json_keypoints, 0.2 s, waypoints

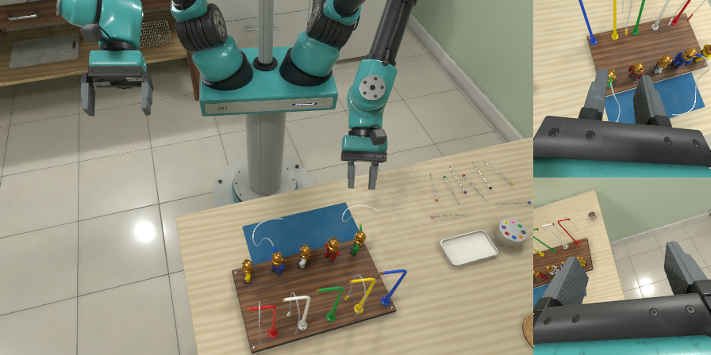R 603 -336 417, 90 -2 -43, 0 -100 5, 94. L 682 153 226, 79 -12 -60, -22 -97 -9, 34. Camera 1186 -109 935, -60 6 -79, 9 100 1
{"right": {"points": [495.4, -332.8, 469.2, 603.7, -278.6, 414.7, 603.3, -392.5, 419.8]}, "left": {"points": [586.8, 167.7, 298.1, 675.9, 127.0, 223.8, 687.5, 179.1, 228.4]}}

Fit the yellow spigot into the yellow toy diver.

{"right": {"points": [495.6, -332.8, 468.9, 603.9, -278.5, 414.3, 603.5, -392.4, 419.4]}, "left": {"points": [629.8, 135.7, 275.7, 721.6, 108.6, 199.7, 724.9, 154.0, 201.1]}}
